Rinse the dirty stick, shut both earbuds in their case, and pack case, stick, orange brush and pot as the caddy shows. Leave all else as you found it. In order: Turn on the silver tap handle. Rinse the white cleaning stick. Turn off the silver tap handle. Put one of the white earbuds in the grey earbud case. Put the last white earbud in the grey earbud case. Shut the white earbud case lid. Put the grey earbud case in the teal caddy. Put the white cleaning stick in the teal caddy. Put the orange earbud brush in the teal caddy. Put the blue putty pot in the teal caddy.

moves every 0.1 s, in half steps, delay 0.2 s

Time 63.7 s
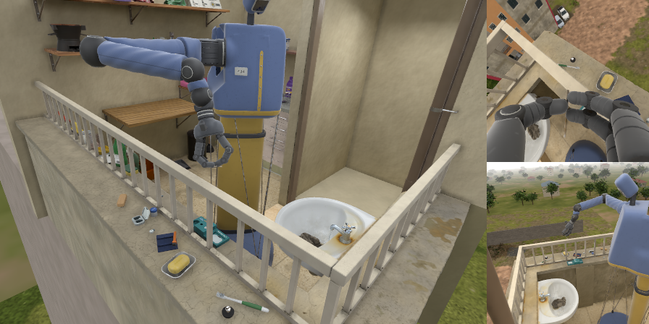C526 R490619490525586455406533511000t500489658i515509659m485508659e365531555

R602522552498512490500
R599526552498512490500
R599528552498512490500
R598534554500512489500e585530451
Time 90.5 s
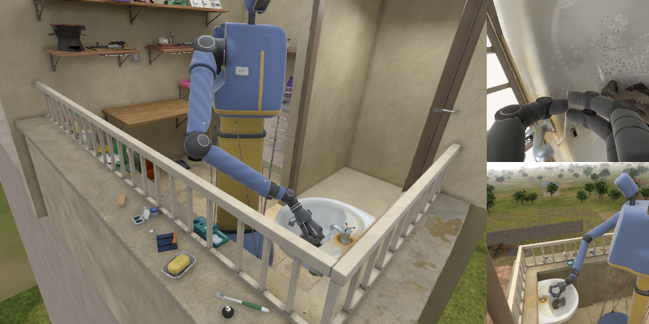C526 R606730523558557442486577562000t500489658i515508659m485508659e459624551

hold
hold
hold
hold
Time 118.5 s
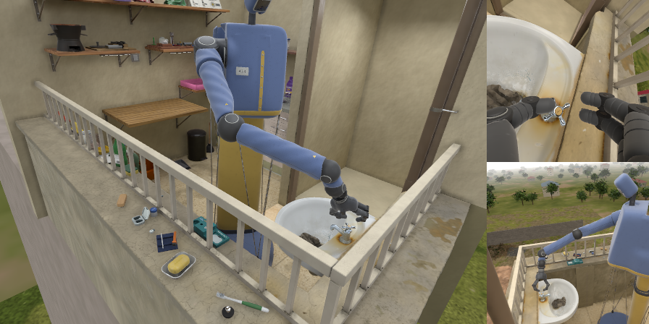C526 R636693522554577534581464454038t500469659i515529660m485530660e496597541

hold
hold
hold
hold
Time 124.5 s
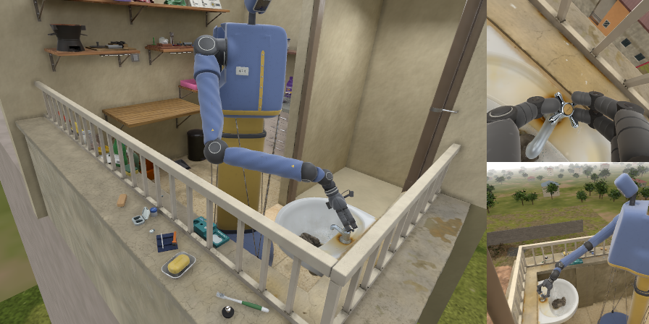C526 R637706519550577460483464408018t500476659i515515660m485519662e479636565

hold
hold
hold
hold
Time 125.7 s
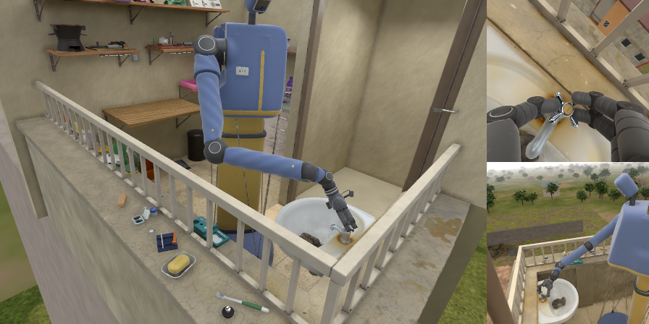C526 R637706519550577460483464408018t500476659i515515660m485519662e479636565

hold
hold
hold
hold
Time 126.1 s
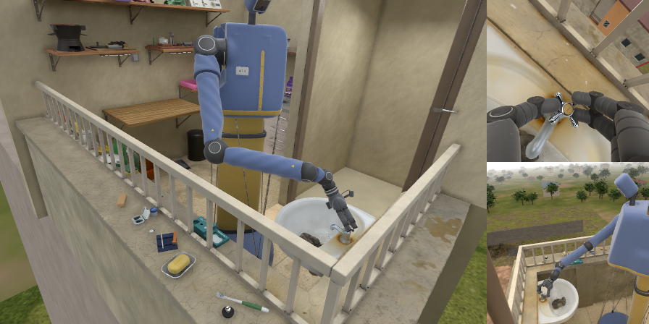C526 R637706519550577460483464408018t500476659i515515660m485519662e479636565

R501496501500506500500
R500496500500512500500
R501496501500514500500e510500504
R501496501500512500500
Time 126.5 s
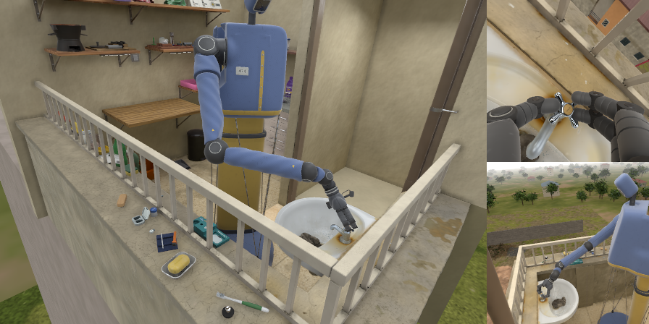C526 R637706519548577458480463409018t500476659i515515660m485519662e480637566

Ri500499499m500495497
R500496500501504499500t500504499m500494497
Rt500505498
Ri500499500m500493496
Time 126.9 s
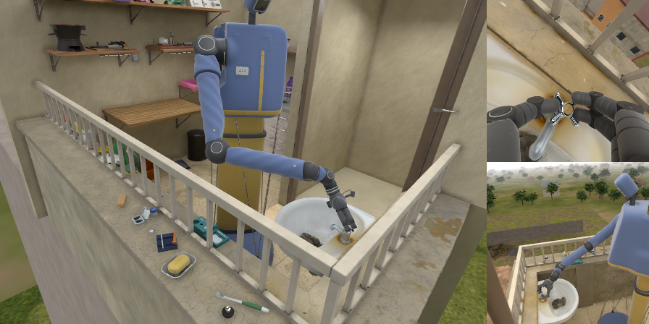C526 R637706519546577457476464410019t500475659i515514659m485520662e481637566

hold
hold
hold
hold
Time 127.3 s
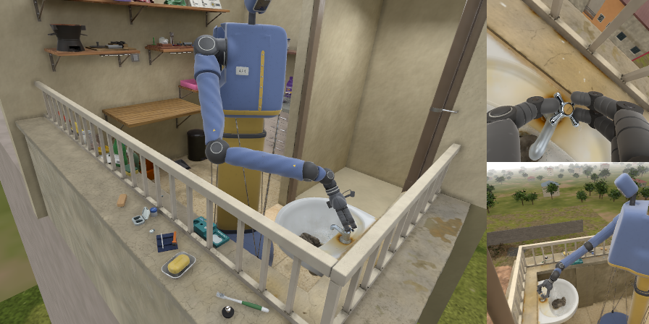C526 R637706519546577457476464410018t500476659i515513659m485519662e480637566

hold
hold
hold
hold
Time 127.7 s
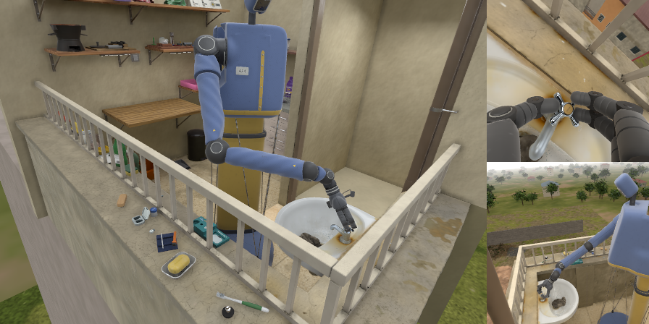C526 R637706519546577457476464410018t500476659i515513659m485519662e480637566

hold
hold
hold
hold
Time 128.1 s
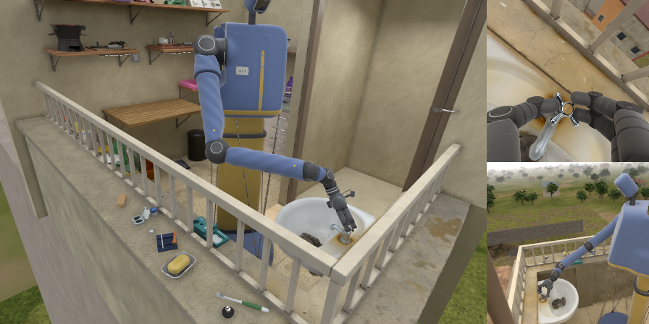C526 R637706519546577457476464410018t500476659i515513659m485519662e480637566

hold
hold
Rt500504499
hold
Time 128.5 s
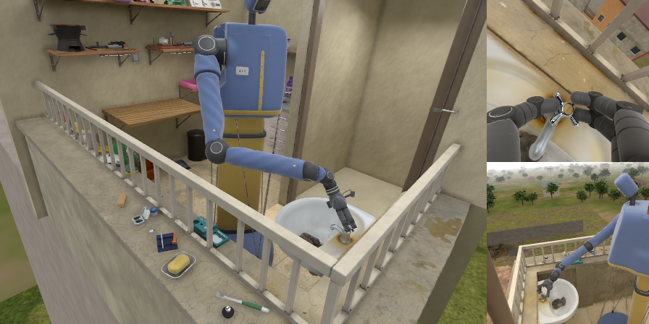C526 R637706519546577457476464410018t500476659i515513659m485519662e480637566

hold
R501496501500504500500
hold
hold
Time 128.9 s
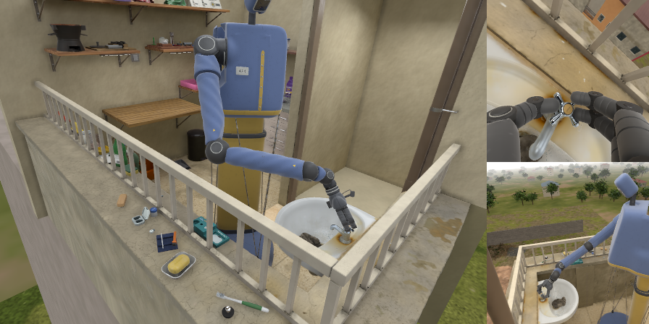C526 R637706519546577456476463410018t500475659i515513659m485519662e481637566

hold
hold
hold
Rt500503499m500494497
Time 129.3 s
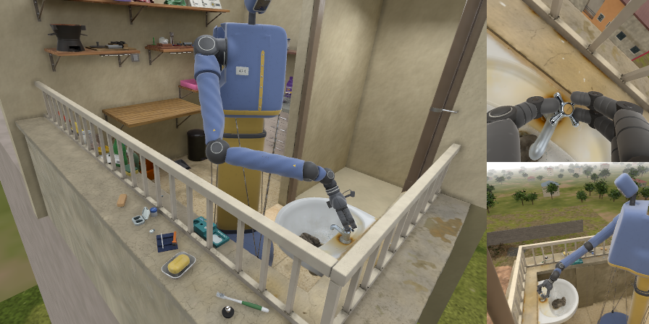C526 R637706519546577456476463410018t500475659i515513659m485519662e481637566

Rt500501500m500498499
Rt500499500m500501500
Rt500498500i500502500m500502500
R501498501t500497500i500504500m500503499
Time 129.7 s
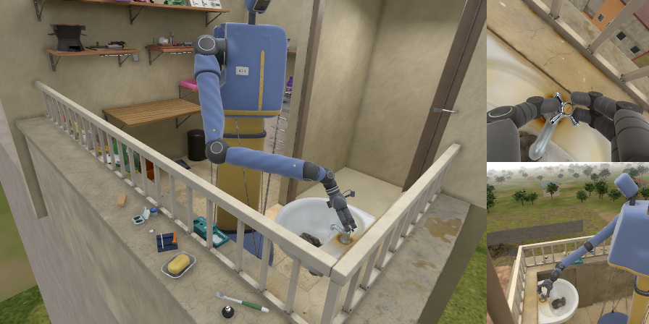C526 R637705519546577456476463410019t500475659i515513659m485520663e481637566

Rt500496500i500505500m500504499
Rt500494500i500511500m500508498
Rt500495500i500510501m500505499
Rt500498500m500502499
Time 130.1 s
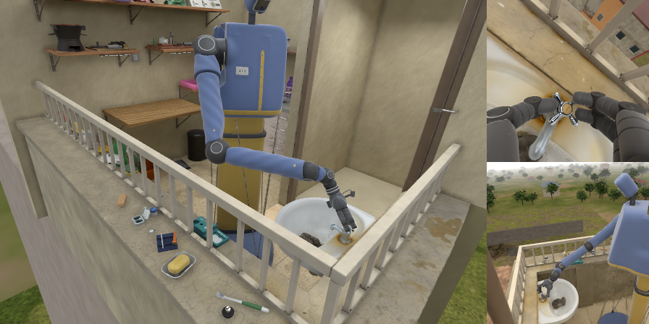C526 R637705518546577456475464410029t500470659i515519659m485525662e481637566

Rt500503499
Rm500499499
Rt500503500
Rt500502500
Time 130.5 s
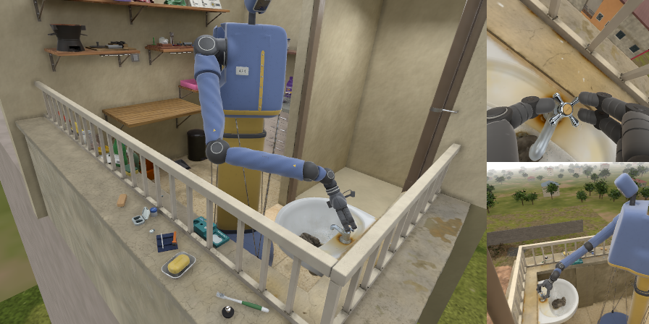C526 R637705519546577456475464410034t500470658i515526660m485527661e481637566

R501490501
R501478501
R503460503
R504442504e501494496
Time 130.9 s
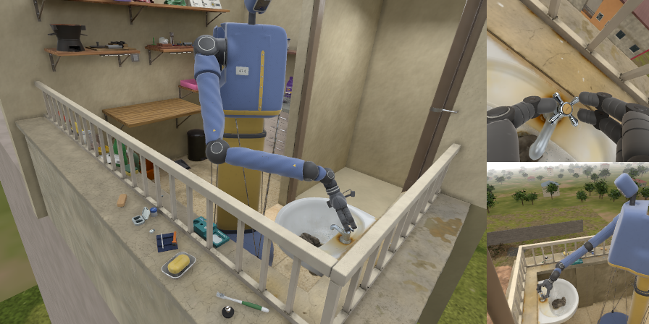C526 R636705518545578456475464410035t500469661i515526660m485527660e481637566

R507428504t500507495e503494494
R501444501e504498498
R500470503t500501500e504502501
R501486501
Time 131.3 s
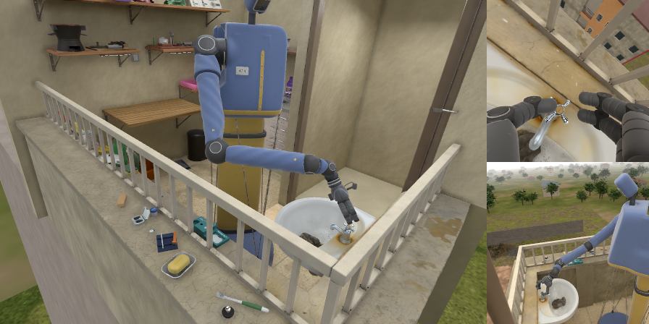C526 R637692519546577456475464410031t500473658i515526660m485527660e481636565

hold
hold
hold
hold
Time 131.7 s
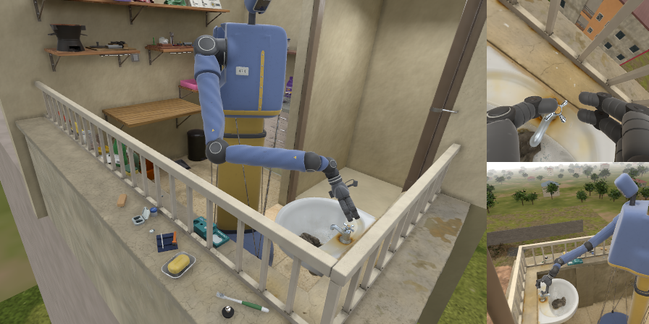C526 R637692519546577456475464410031t500472659i515526660m485527660e481636566

hold
R501498501
hold
hold
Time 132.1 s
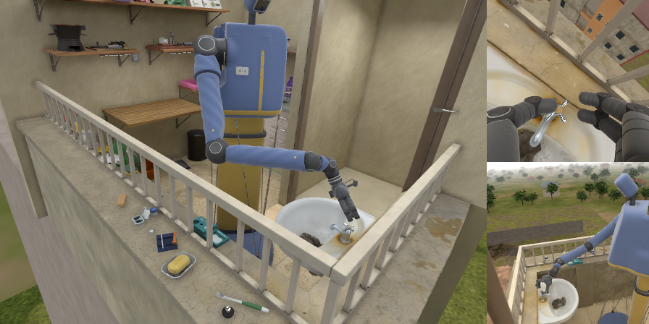C526 R637692519546577456475464410031t500472659i515526660m485527660e481636566

hold
hold
hold
hold
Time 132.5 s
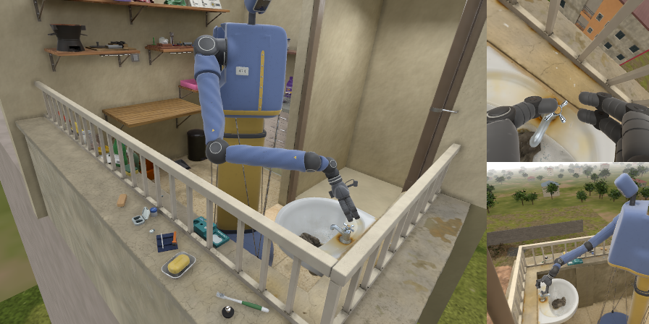C526 R637692519546577456475464410031t500472659i515526660m485527660e481636566

hold
hold
hold
hold
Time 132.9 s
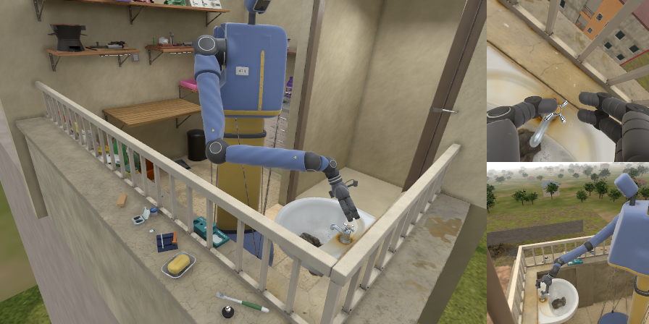C526 R637692519546577456475464410031t500472659i515526660m485527660e481636566

hold
hold
hold
hold
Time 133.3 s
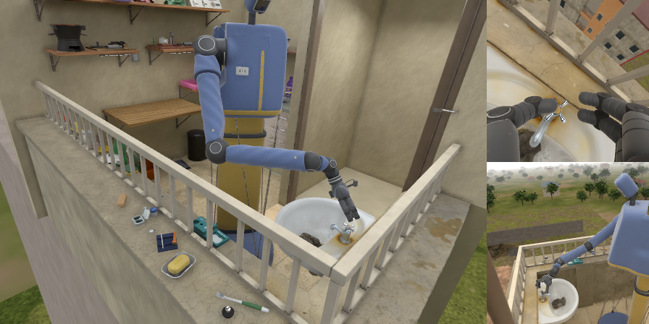C526 R637692519546577456475464410031t500472659i515526660m485527660e481636566

hold
hold
hold
hold
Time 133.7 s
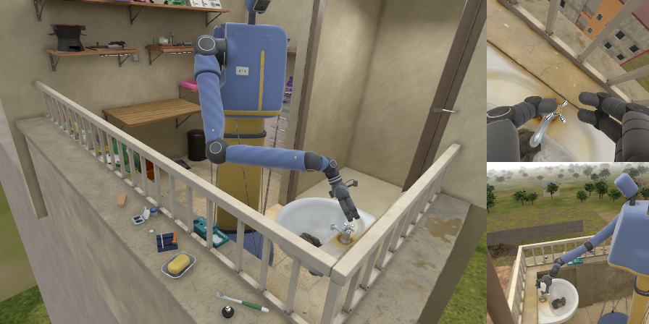C526 R637692519546577456475464410031t500472659i515526660m485527660e481636566

hold
hold
hold
hold
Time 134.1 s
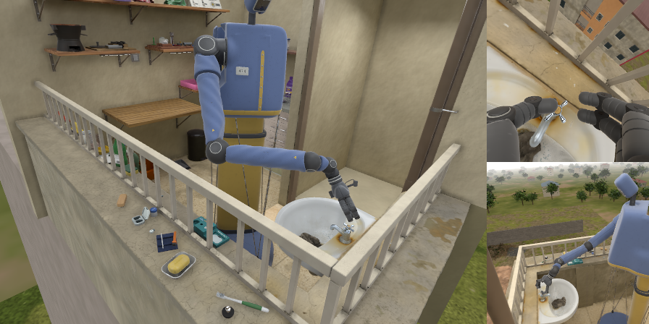C526 R637692519546577456475464410031t500472659i515526660m485527660e481636566

hold
hold
hold
hold
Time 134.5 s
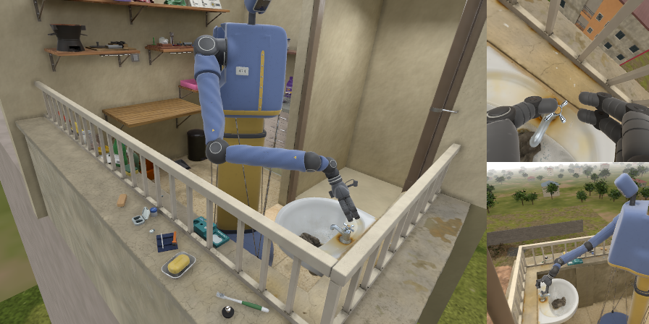C526 R637692519546577456475464410031t500472659i515526660m485527660e481636566

hold
hold
hold
hold
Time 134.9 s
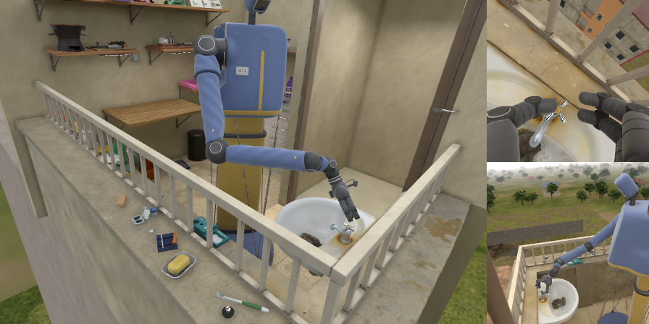C526 R637692519546577456475464410031t500472659i515526660m485527660e481636566

hold
hold
hold
hold
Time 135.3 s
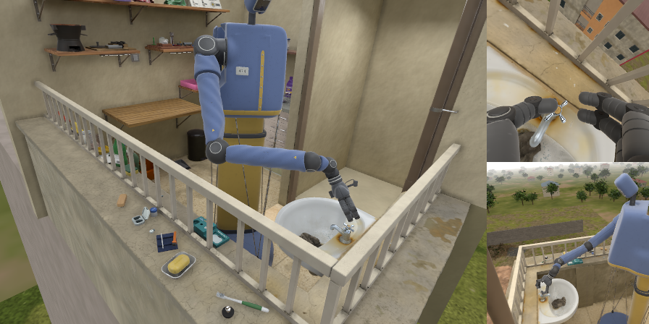C526 R637692519546577456475464410031t500472659i515526660m485527660e481636566

hold
hold
hold
hold
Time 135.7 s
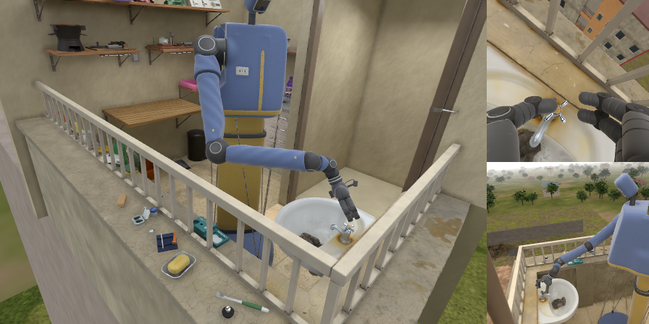C526 R637692519546577456475464410031t500472659i515526660m485527660e481636566

hold
hold
hold
hold
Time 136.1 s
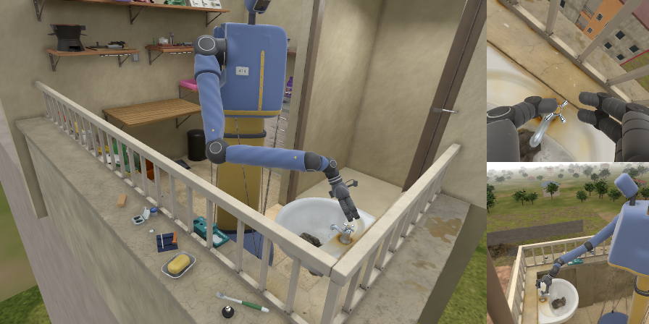C526 R637692519546577456475464410031t500472659i515526660m485527660e481636566

hold
hold
hold
hold
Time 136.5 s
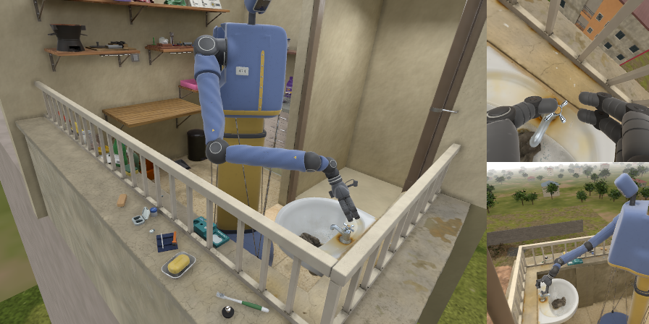C526 R637692519546577456475464410031t500472659i515526660m485527660e481636566

hold
hold
hold
hold
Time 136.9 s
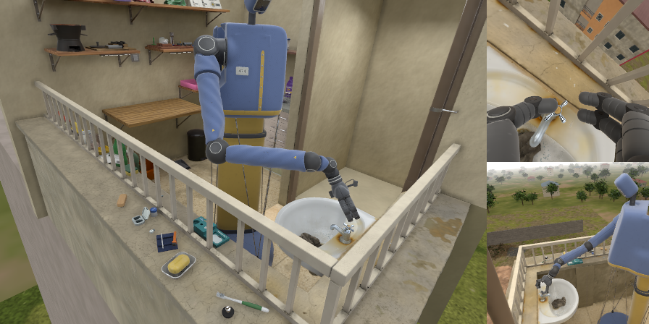C526 R637692519546577456475464410031t500472659i515526660m485527660e481636566

hold
hold
R489492506496494504500t500502500i500497500m500497500
R475488512492488509500t500505500i500495500m500495500
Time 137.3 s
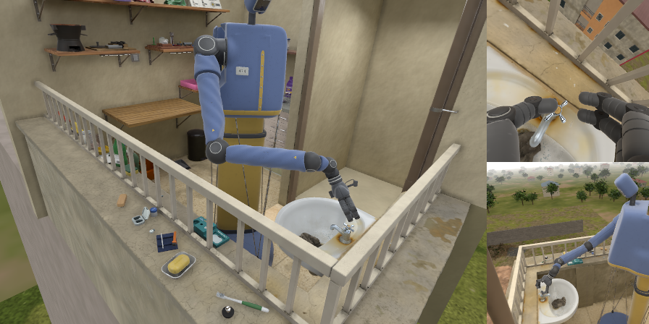C526 R637692519546577456475464410031t500472659i515526660m485527660e481636566

R459482517488480513500m500495500
R451478520485476519500t500500499i500499500m500499500e462482476
R447478521484474520500t500503498i500497498m500497498e462478473
R446480523484472520500t500499500i500499500m500499500e461480474
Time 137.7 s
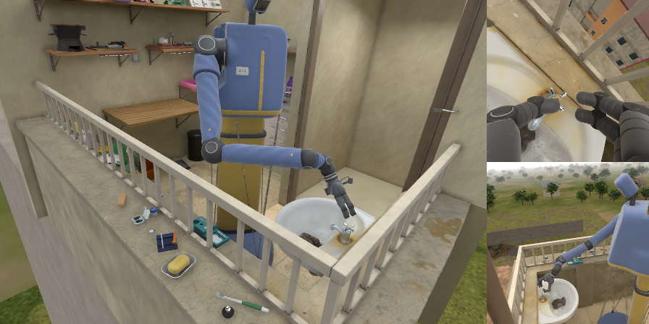C526 R629688522544578455490454412023t500477658i515522660m485522660e474634562

R446482523485470522500t500503499i500496499m500496499e463482479
R446482523485472522500t500500501i500500501m500500501e465482481
R443484523487472523500t500502500i500498500m500498500e467482483
R443486523487472523500t500500501i500501501m500501501e470482483
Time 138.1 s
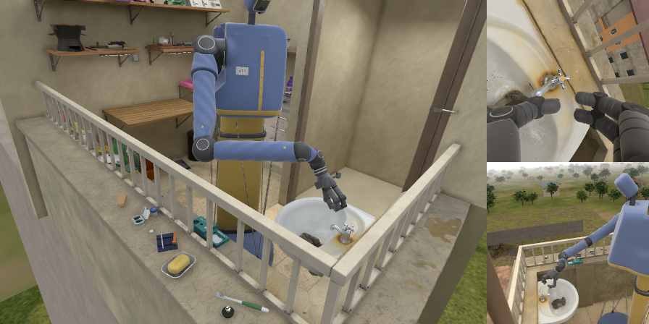C526 R616685526542578455516444419019t500478657i515519659m485520659e464630557

R444486522487472523500e471480481
R444486524487470523500
R443486523487470523500i500501500
R443488523488472524500
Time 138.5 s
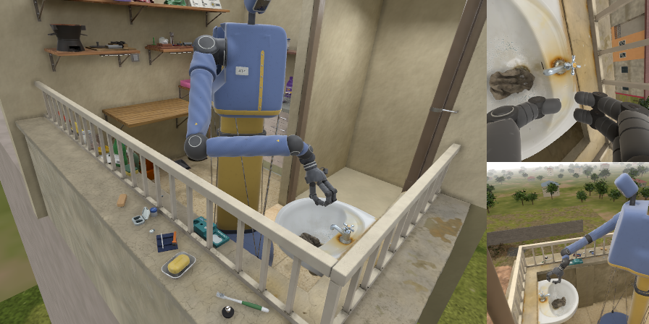C526 R603682531540580455542440431020t500478658i515520660m485520660e457625553

R443488523488472524500e481476482
R443488523488472524500e481472479
R441488522488472524500e481472479
R441492522489472526500e484468476
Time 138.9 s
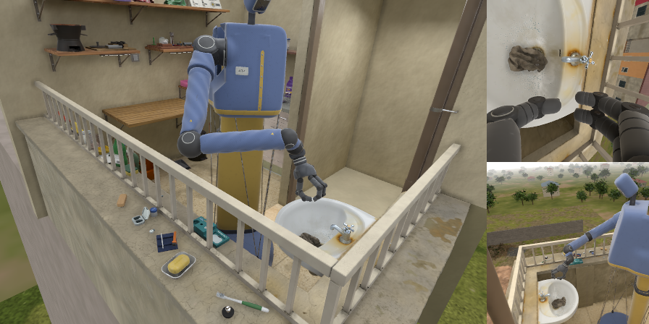C526 R590679535536582455564443449020t500478658i515521660m485521660e451621549

R441492522489470526500e485436458
R443490523491470524500e490402441
R441490522491472524500e495386435
R440492523492472526500e500382439
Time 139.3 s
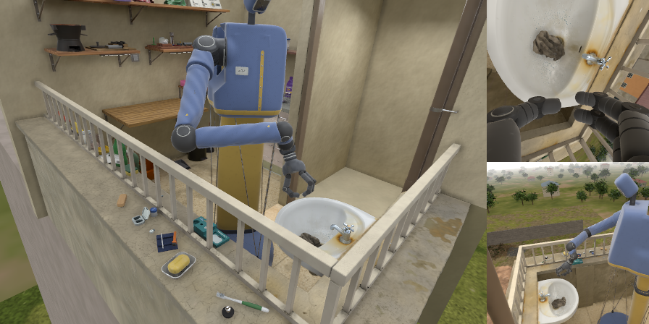C526 R577677540532583455582452470020t500478658i515521660m485521660e446608541

R440492523492470526500e504378446
R438492522494470527500e508376450
R437494523495470526500e513378460
R437494523495472526500e520378464
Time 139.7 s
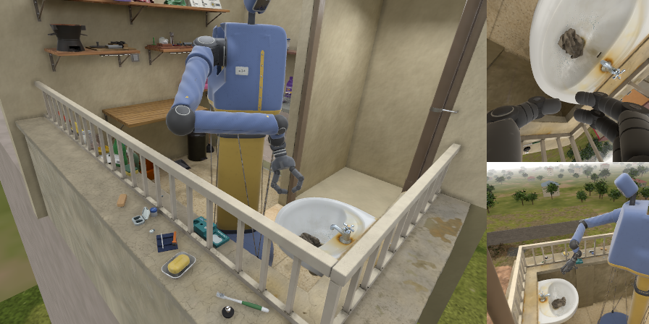C526 R563676544527585455594466492020t500478658i515521660m485521660e447583529

R436494522495470526500e520382472
R436494522497470527500e511406480
R434496523498470526500e494440492
R434498523498470526500e481464496
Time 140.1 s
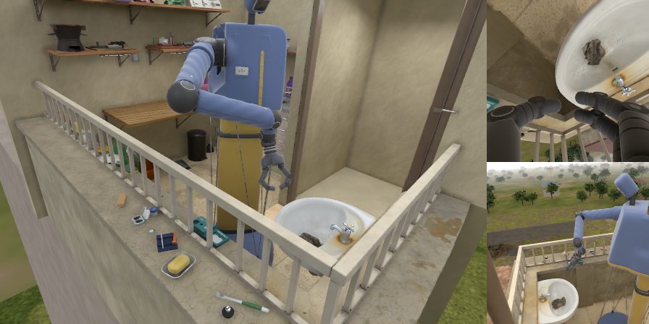C526 R549675549522587457597483515020t500478658i515521660m485521660e451560523

R433498522498470526500
R434498520498470526500
R434502520498472526500e467496500
R433502522498470526500e463504504
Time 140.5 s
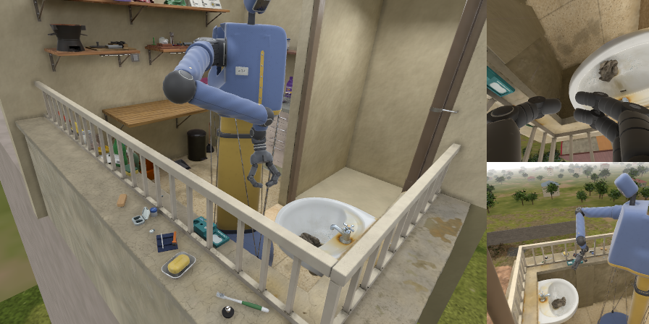C526 R534675553515590459593501537020t500478658i515521660m485521660e447553522

R433502522499470524500
R431502521499470524500
R431504521501470525500
R431504521502470524500
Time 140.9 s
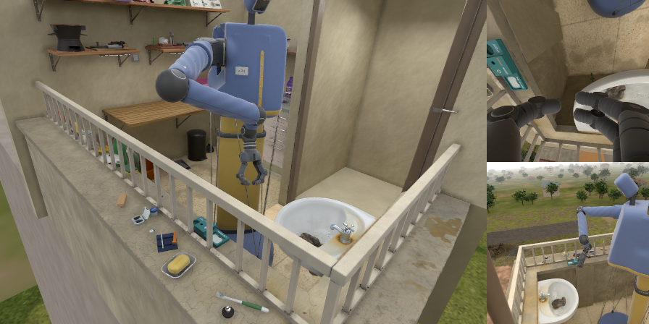C526 R518676557509592461580517557020t500478658i515521660m485521660e440553523

R428504521502472524500
R428504521502472524500e461492504
R427506519504470523500e452490510
R427508519505468524500
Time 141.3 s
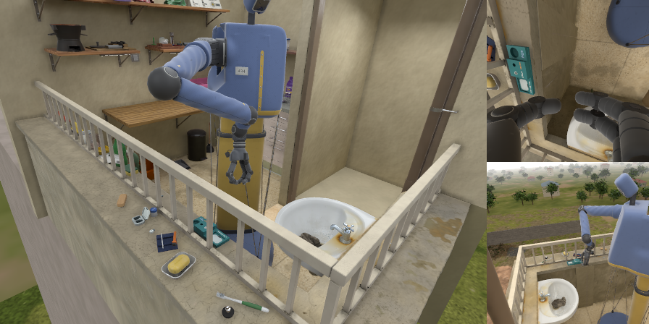C526 R502678561501593463561528574020t500478658i515521660m485521660e433552524

R426510521506470522500
R426510521506470522500
R424512519508470521500
R424512519509470522500e433498519
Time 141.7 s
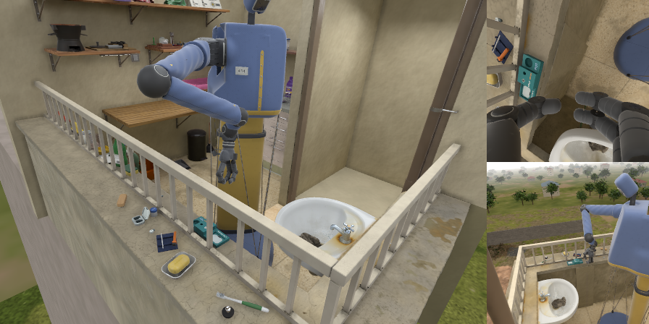C526 R485680565494594467537533587020t500478658i515521660m485521660e422551526

R421512519509470522500e431496521
R424512519511470521500e426498526
R421514519511470521500e419502531
R421516517512470519500e415498535
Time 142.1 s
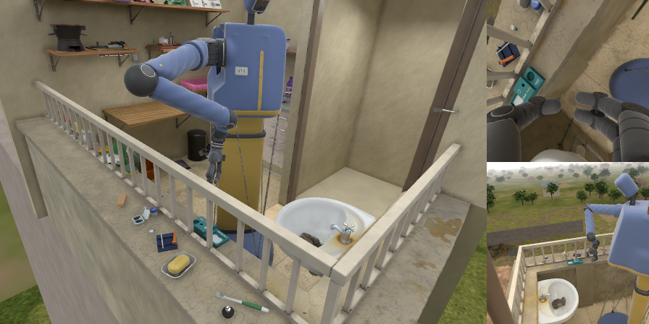C526 R468683569487595472510530595020t500478658i515521660m485521660e408551531

R418518517513470518500
R418518517513470518500
R419518519513470518500
R419520519515470517500e410496552
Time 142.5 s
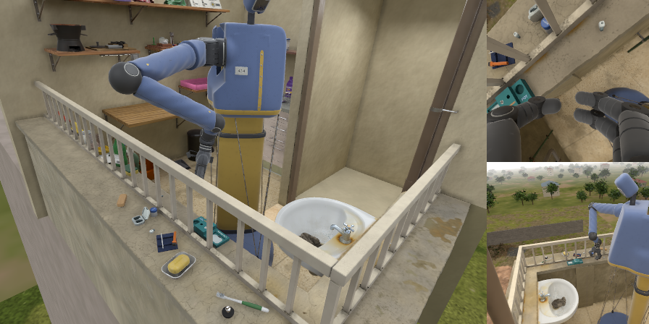C526 R449688572480595477485520597020t500478658i515521660m485521660e391551538

R417522518517470516500e410492555
R416522517517468516500e407494561
R416524517517470514500e409494568
R416524517519470512500e413490569
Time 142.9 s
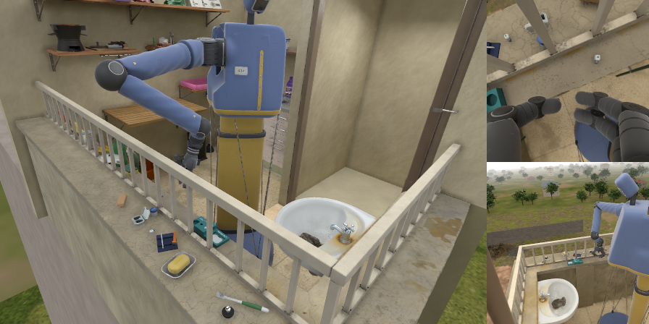C526 R431693576473595483461505592020t500478658i515521660m485521660e374551549

R416526517519470512500e420496570
R421528517517472511500e414516586
R435526513516478509500e414530592
R449520513513482507500e432530581
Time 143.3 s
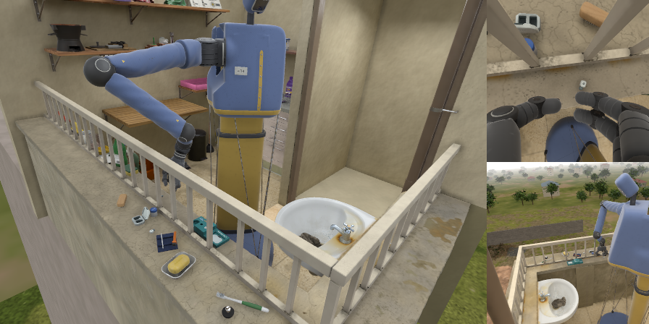C526 R412700579468594490442489581020t500478658i515521660m485521660e357552564

R472510507
R494502503501496501500
hold
R504496501
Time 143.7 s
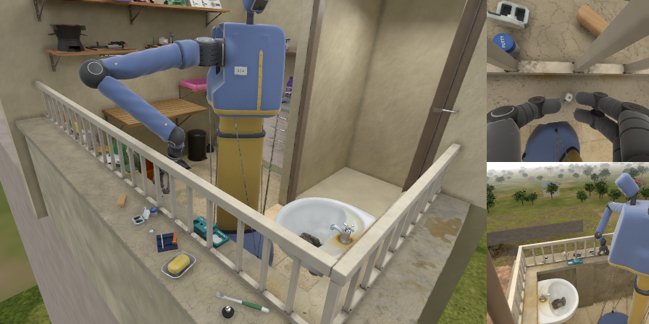C526 R405703581466594493436482575020t500478658i515521660m485521660e349555573

hold
hold
hold
hold
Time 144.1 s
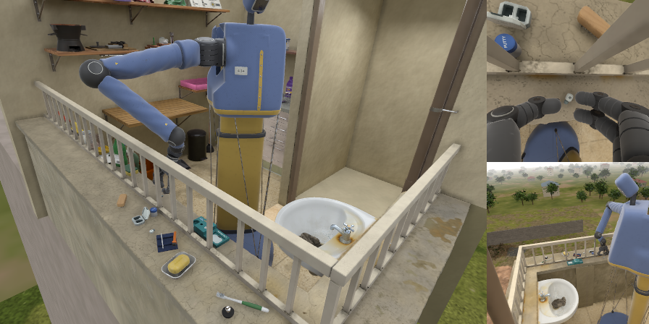C526 R405703581465594493436482574020t500478658i515521660m485521660e349555573

hold
hold
R504496501
R506496500
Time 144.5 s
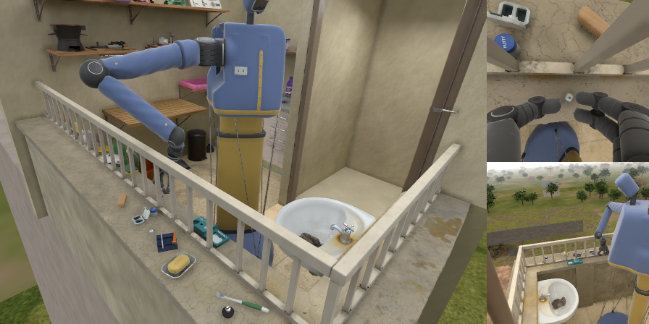C526 R405703581465594493436482574020t500478658i515521660m485521660e349555573

hold
hold
hold
R494508503e476514532
